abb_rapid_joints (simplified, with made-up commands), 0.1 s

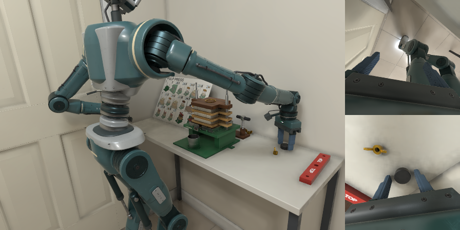R joints 55 36 -60 41 -115 75 -149, 555 -410 789, -1 0 -100, 49 87 -1, 58. L joints -49 19 3 124 -159 76 -156, 119 270 716, -3 -11 -99, 29 -95 9, 110. Torso joints 452. Base. Camera -377 -803 1239, 59 75 -30, 77 -63 -7
T_ROB_R: MoveAbsJ [55.1,35.7,-59.6,41.0,-114.8,75.1,-149.5], v10, fine, tool0;
T_ROB_R: g_MoveTo 57.7;
T_ROB_L: MoveAbsJ [-48.7,19.1,2.5,124.5,-158.5,76.0,-155.9], v10, fine, tool0;
T_ROB_L: g_MoveTo 110.0;
Set_torso [451.6];
Set_base [0.0,0.0,0.0];

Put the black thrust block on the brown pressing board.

T_ROB_R: MoveAbsJ [55.1,35.8,-59.7,41.1,-114.8,75.1,-149.4], v10, fine, tool0;
T_ROB_R: g_MoveTo 53.7;
Set_base [-0.1,0.0,0.0];
